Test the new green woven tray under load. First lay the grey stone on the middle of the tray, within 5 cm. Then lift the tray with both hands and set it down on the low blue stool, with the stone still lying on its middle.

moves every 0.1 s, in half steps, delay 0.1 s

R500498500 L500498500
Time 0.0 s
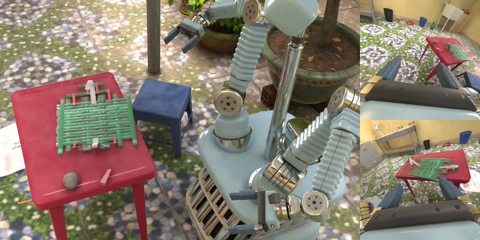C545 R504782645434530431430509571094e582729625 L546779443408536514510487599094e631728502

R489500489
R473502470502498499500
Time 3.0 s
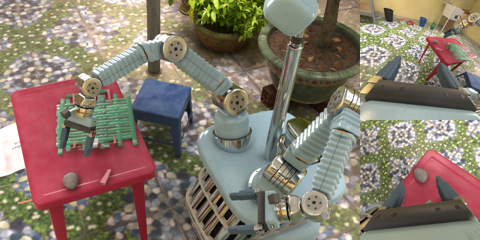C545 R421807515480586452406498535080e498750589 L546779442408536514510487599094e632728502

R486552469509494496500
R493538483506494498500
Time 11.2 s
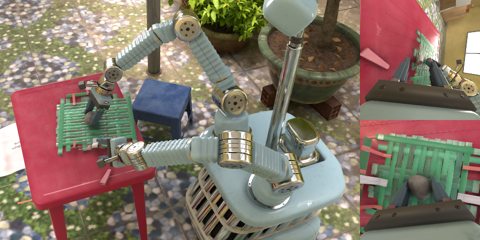C545 R424828585458588479451498587067e516736614 L442810530437550559489419558052e548746473

L482526535
R503488503 L480526538
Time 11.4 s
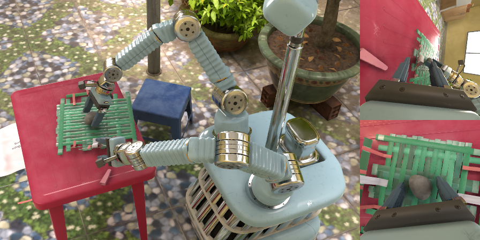C545 R424828585459588479451498587080e516736614 L440813533437551559489419558052e545749474

R507468508 L485524532
R509444518 L490516523
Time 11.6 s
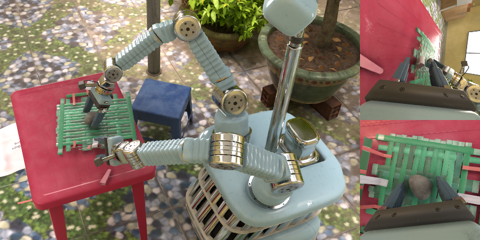C545 R424827585459589479451498587080e517736615 L438816537437551559489419558052e542751475

R512424536500502500500 L494510517
R511420556495506498497 L496506512500500500460
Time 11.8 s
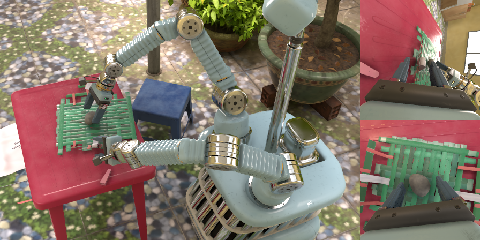C545 R425821588458588479451498587080e521734617 L437818539437551559489419558052e540752476

R508426576490510495500 L498500505500500500460
R504442587485512495494 L500498500501500502460
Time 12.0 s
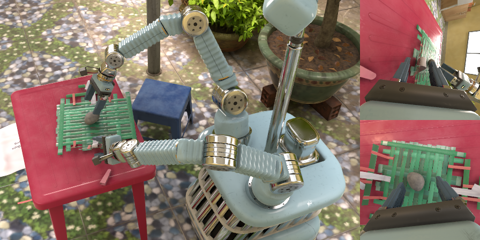C545 R426813594459588478454501589077e525733620 L437818540437551559489419558035e539753476

R500454592485514495500 L502496499501500502472
R498466598483514494497
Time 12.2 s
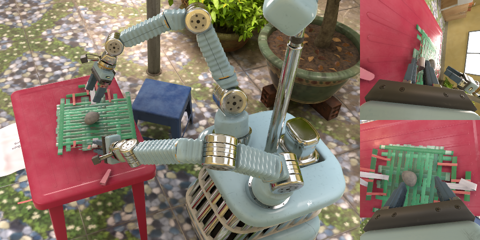C545 R426808604459588475458506590073e527733622 L436819540437550559489419558007e539753475

R495478603482516492500 L502496499
R495490601480516493500 L502496499
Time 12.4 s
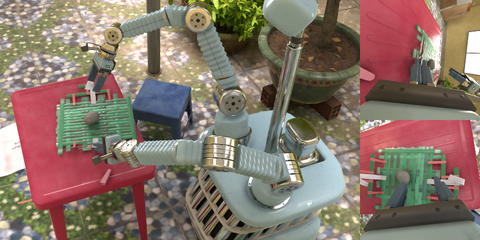C545 R425805614460587471463513592070e526734625 L436818541436550559490419558005e539753475

R492500600480518493500 L500492504
R492512594478520494500e465530531 L501488508
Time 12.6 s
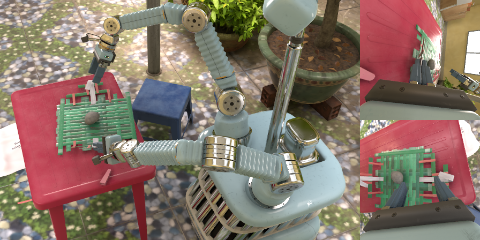C545 R424804625461586467469521593070e523736627 L436818541437550559490419558005e539753476

R490524573480518493500
R493530548483514496500
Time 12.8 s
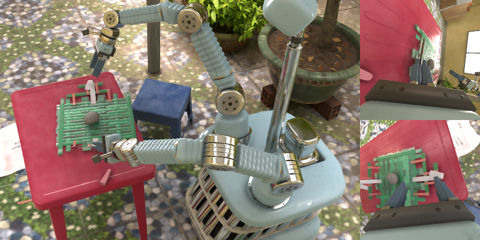C545 R423806634461584463476529593070e519739630 L436817541436550559490419558005e539753477

R495528519490510497500
R498520507493508498500
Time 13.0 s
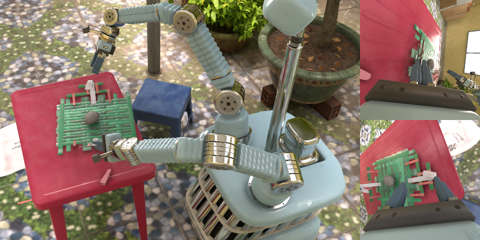C545 R422810638461583461481535592070e517741631 L436817542436550559490419558005e539753476

hold
hold
